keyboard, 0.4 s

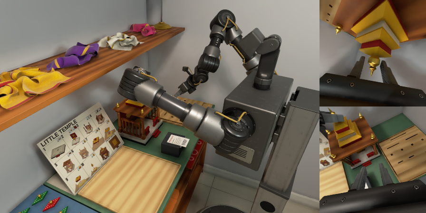R 110 575 1115, -49 77 41, 64 0 77, 34. L -131 564 1180, -16 58 80, -98 1 -20, 43. Base. Camera 884, 0 51 86, 100 0 0

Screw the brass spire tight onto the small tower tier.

L> a2 f1 w1 x38
